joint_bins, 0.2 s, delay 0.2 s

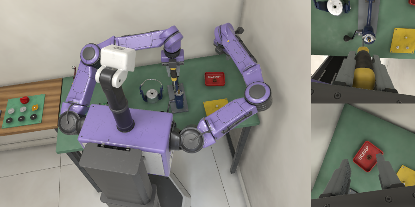R joints 129 56 59 91 70 91 42, 599 -341 227, 36 -6 -93, -58 -80 -17, 48. L joints 119 -4 95 75 74 124 49, 386 -124 299, 0 0 -100, 17 -99 0, 30. Torso joints 638. Base. Camera -450 -303 1281, 55 19 -82, 19 -98 -9

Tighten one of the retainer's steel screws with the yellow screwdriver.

128 128 128 128 128 128 128 131 122 128 134 129 117 135 195 1 128 128 128 128
